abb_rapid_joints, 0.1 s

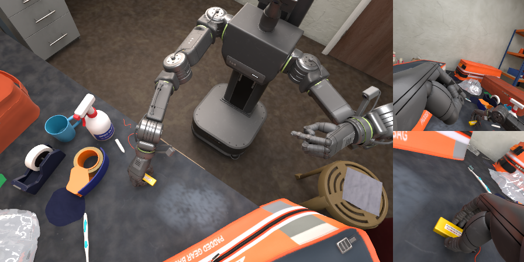R joints 87 1 -66 27 58 -58 30, 758 -45 13, 4 18 -98, 100 0 4, 25, tips 13 15 105, 18 49 106, 4 55 105, -10 51 102, -23 50 92. L joints 87 60 -33 92 100 -66 56, 525 254 371, 20 -88 -43, -96 -9 -26, 0, tips 18 -37 68, 14 -40 104, 5 -37 63, -9 -34 56, -19 -32 51. Torso joints 447. Camera 862 158 819, -41 -19 -89, -56 82 9
T_ROB_R: MoveAbsJ [86.9,0.6,-65.9,27.5,58.1,-58.4,30.2], vmax, fine, tool0;
T_ROB_R: g_MoveTo 24.9;
T_ROB_R: Set_thumb [12.9,14.5,104.7];
T_ROB_R: Set_index [17.5,49.4,105.9];
T_ROB_R: Set_middle [3.7,54.7,105.1];
T_ROB_R: Set_ring [-10.4,51.0,102.5];
T_ROB_R: Set_little [-23.3,49.6,91.6];
T_ROB_L: MoveAbsJ [87.3,59.5,-32.5,91.9,100.4,-66.3,55.8], vmax, fine, tool0;
T_ROB_L: g_MoveTo 0.0;
T_ROB_L: Set_thumb [17.9,-37.2,67.7];
T_ROB_L: Set_index [14.4,-40.4,104.5];
T_ROB_L: Set_middle [5.2,-36.6,62.6];
T_ROB_L: Set_ring [-8.7,-33.9,55.7];
T_ROB_L: Set_little [-19.1,-32.4,50.6];
Set_torso [446.8];

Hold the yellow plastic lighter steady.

T_ROB_R: MoveAbsJ [86.7,0.4,-65.9,27.1,58.1,-57.9,30.1], vmax, fine, tool0;
T_ROB_R: g_MoveTo 7.7;
T_ROB_R: Set_thumb [12.9,17.5,104.7];
T_ROB_R: Set_index [17.6,47.4,105.9];
T_ROB_R: Set_middle [3.7,49.7,105.1];
T_ROB_R: Set_ring [-10.4,45.0,102.5];
T_ROB_R: Set_little [-23.3,44.6,91.6];
T_ROB_L: MoveAbsJ [87.3,59.4,-32.6,91.8,100.3,-66.4,55.8], vmax, fine, tool0;
T_ROB_L: Set_thumb [18.0,-37.2,67.3];
T_ROB_L: Set_index [14.1,-40.3,104.4];
T_ROB_L: Set_middle [5.0,-36.3,62.7];
T_ROB_L: Set_ring [-8.7,-33.9,55.6];
T_ROB_L: Set_little [-19.0,-32.4,50.5];
